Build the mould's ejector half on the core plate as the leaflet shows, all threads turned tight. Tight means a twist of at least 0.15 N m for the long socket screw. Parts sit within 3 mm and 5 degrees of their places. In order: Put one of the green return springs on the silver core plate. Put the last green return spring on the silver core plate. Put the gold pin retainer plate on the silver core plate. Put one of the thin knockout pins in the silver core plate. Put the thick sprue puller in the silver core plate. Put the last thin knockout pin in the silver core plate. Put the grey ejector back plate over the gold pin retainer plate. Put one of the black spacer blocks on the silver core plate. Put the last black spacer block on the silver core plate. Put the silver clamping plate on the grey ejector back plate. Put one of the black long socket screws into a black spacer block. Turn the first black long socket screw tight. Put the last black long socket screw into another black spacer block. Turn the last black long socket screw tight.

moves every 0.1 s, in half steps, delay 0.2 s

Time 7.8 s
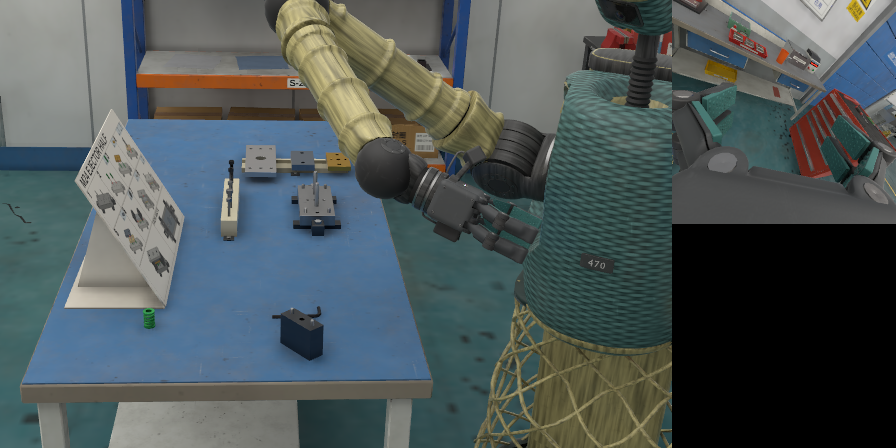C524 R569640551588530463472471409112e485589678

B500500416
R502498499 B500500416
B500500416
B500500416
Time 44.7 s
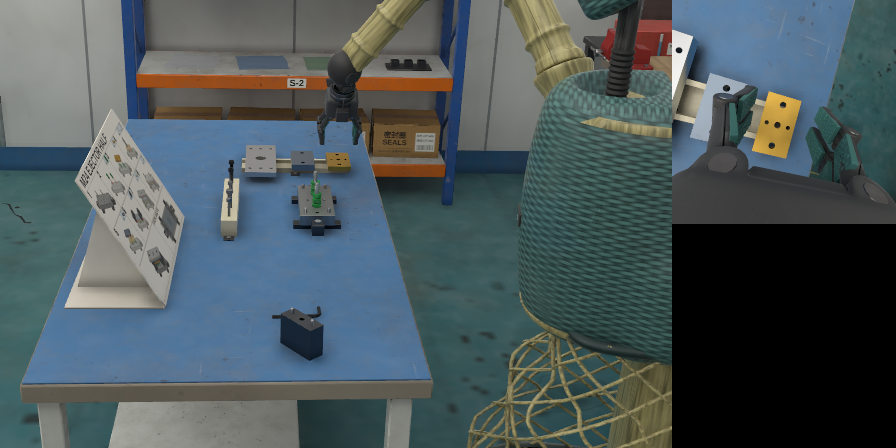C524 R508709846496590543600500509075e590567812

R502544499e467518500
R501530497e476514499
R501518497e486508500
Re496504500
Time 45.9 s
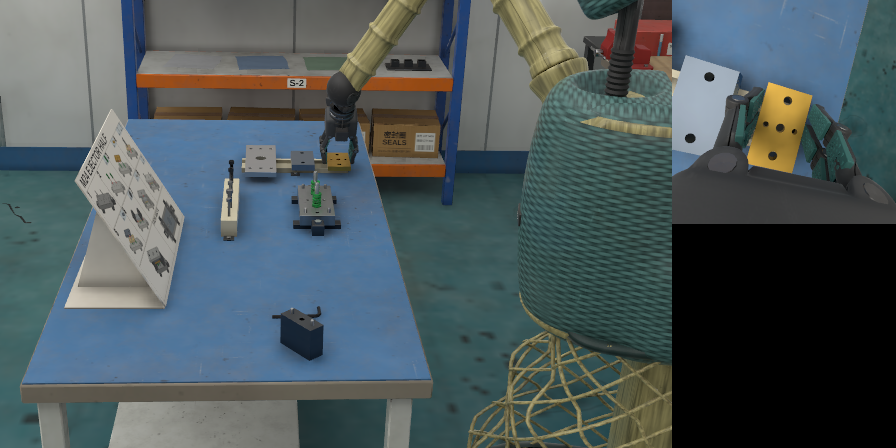C524 R508721846497590543600500509060e580572812

R500500500500500500490
hold
hold
hold
hold
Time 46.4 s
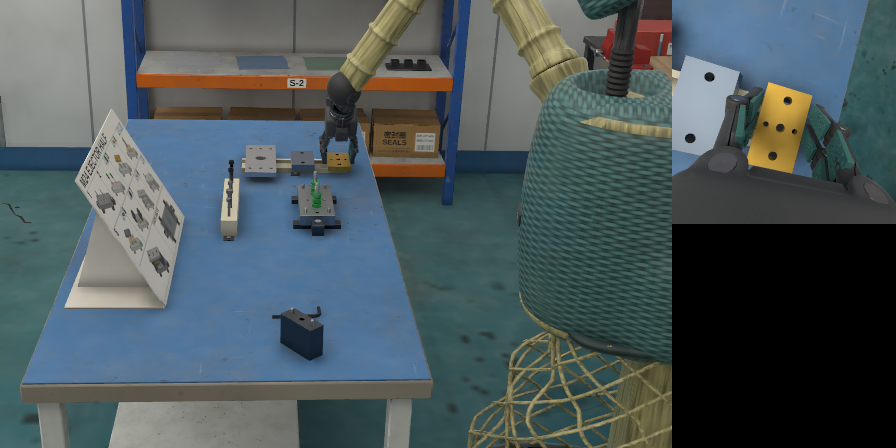C524 R508721846496590544600500509060e580572811

R499474498e518490503
R500448493e537476498
R501426471e544464484
R500418443e540458470
R495436418e520460457
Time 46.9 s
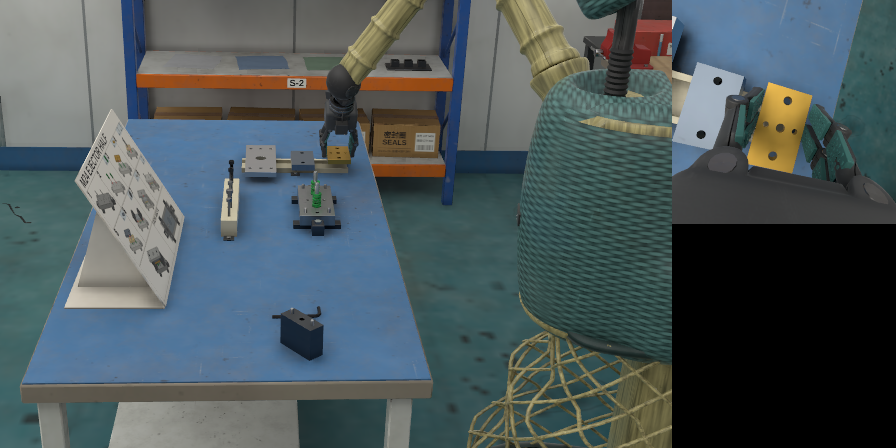C524 R508714845497590544600499509060e584569811

R495462402e499468449
R495480394e486474445
R494482390e485476443
R496480389e486478445
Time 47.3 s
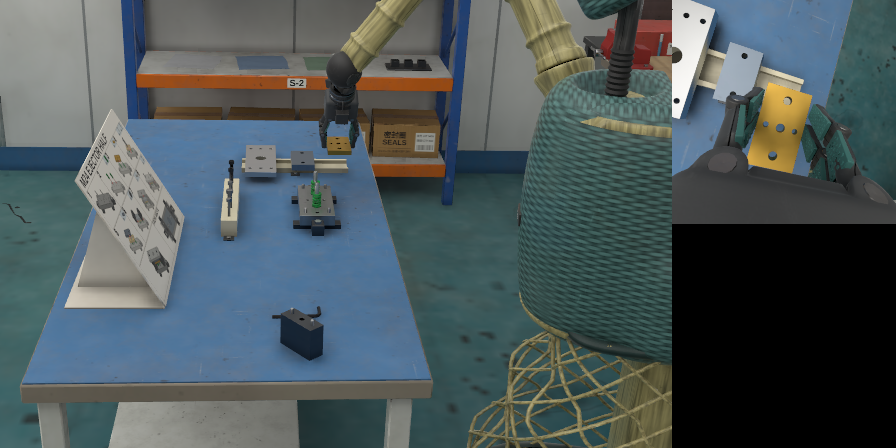C524 R507703827497590544600499509060e588561802

R497478391e489480445
R496480392498500501500e488482444
R494482390e488484444
R494482390e486486445
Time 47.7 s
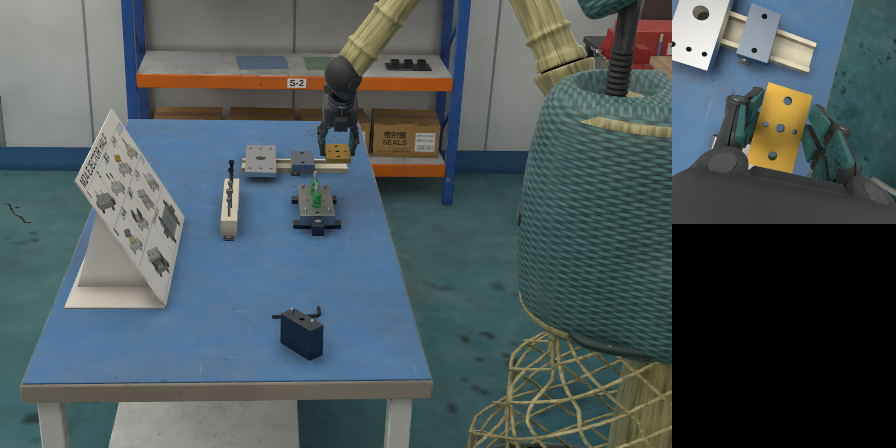C524 R507700803497590544600499509060e585556789

R494480390e488488444
R494480393e489490445
R496484401e490492450
R496494422e487498461
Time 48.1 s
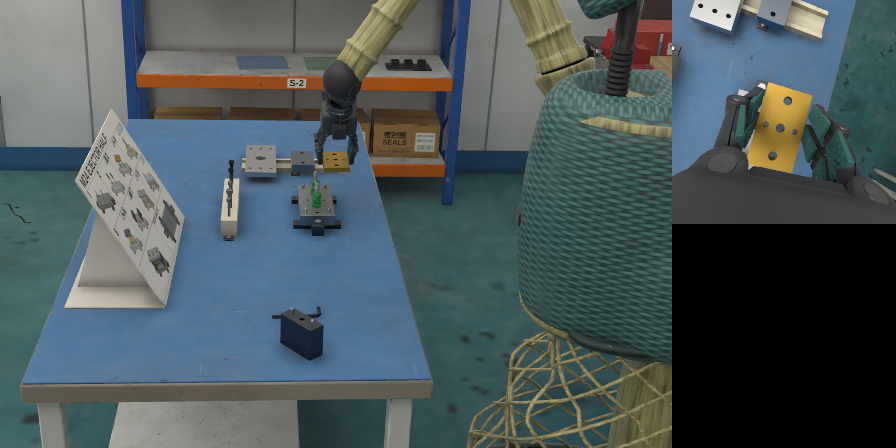C524 R506696779497590544600500509060e582552776

R497504450
R499504477
R500500493
hold
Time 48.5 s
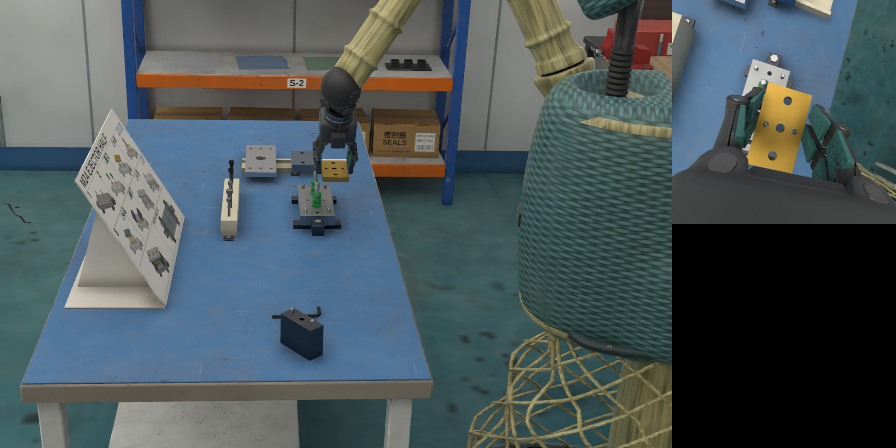C524 R505696765497590544600500509060e579551766

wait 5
R502496499
hold
hold
hold
R482500509
R465502520
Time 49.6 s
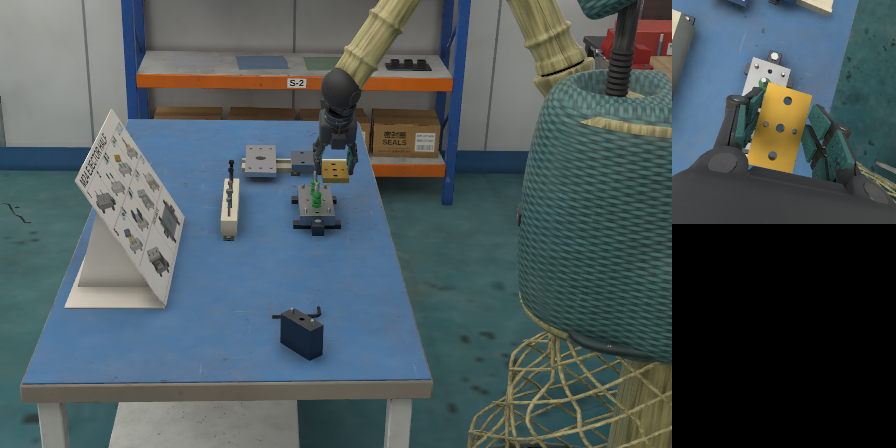C524 R506696765497590544600500509060e579551766

R455506522
R458508519
R474508512
R489508505
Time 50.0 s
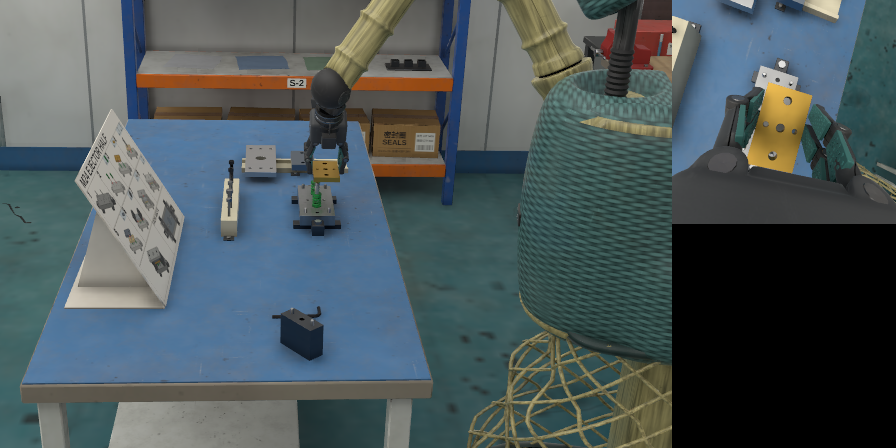C524 R499698768497590544600499508060e575554768

R497508499
R501508497
R502514499e488508503
R502522499e483512503
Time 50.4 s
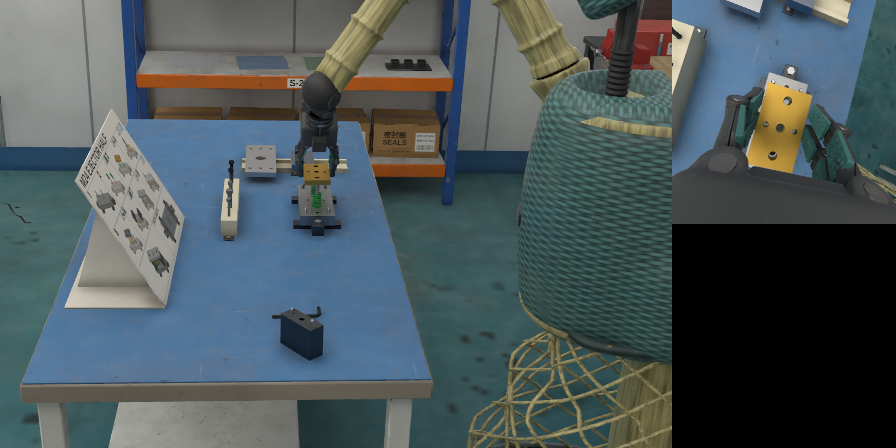C524 R495700770497590544600500508060e571557768

R502524499
R501518497
R501508497
hold
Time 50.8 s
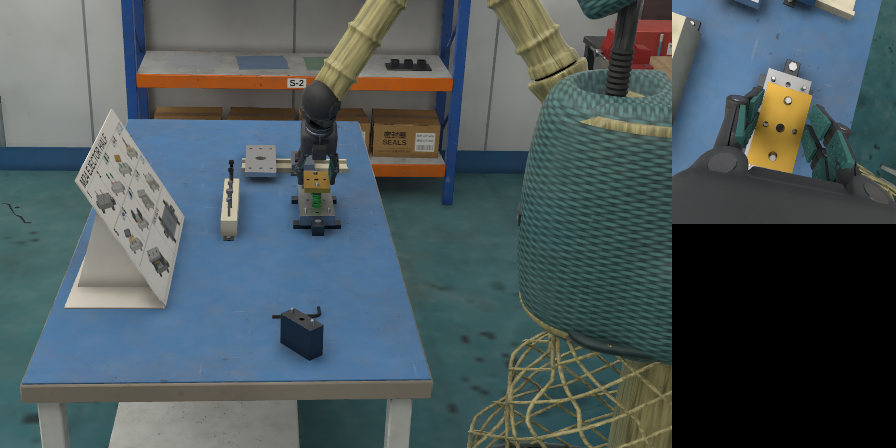C524 R495706770497590544600500508060e567559767

hold
R500500500500500500516
hold
hold
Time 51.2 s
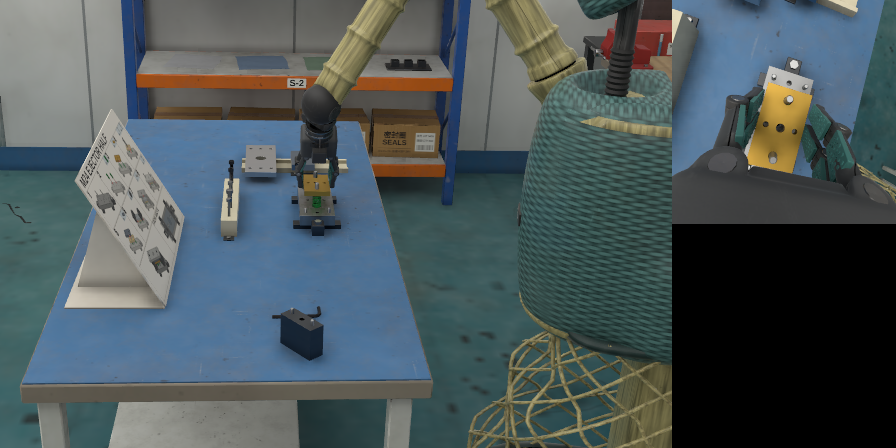C524 R495707770497590544600500509060e566559767

hold
hold
hold
R498476497499496498500
R489454490496488498490
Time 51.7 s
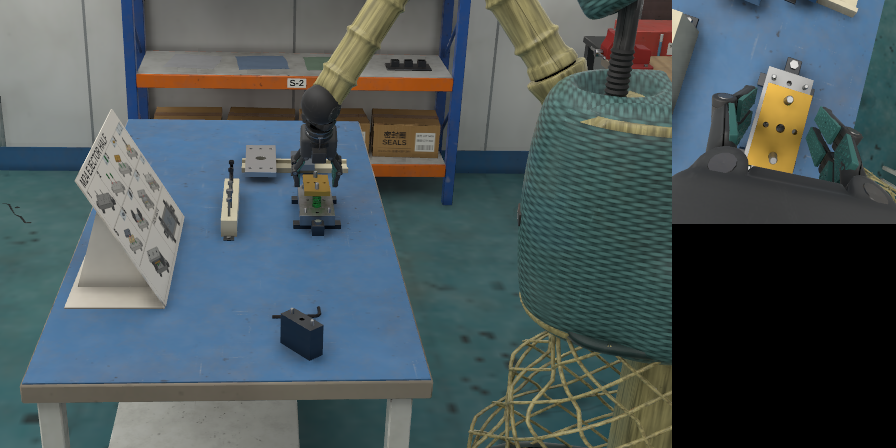C524 R495707770497590544600500508076e566559767

R465454475492466491500
R441466459488440484485
R427482452484428482500e487542591
R423490449483426480491e473558593
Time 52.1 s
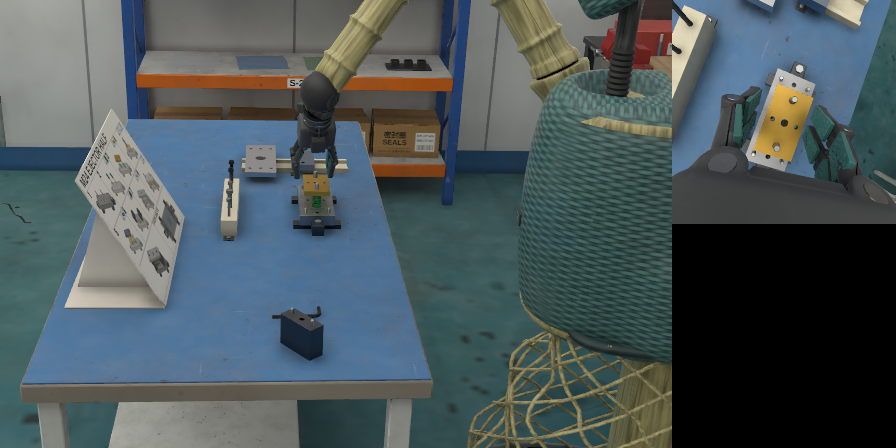C524 R493701768495591542599498516066e570558773

R426492450483424480500e465566583
R425494448482422483491e461572574
R425494448482424483500e454578562
R426494447481424481492e445582549
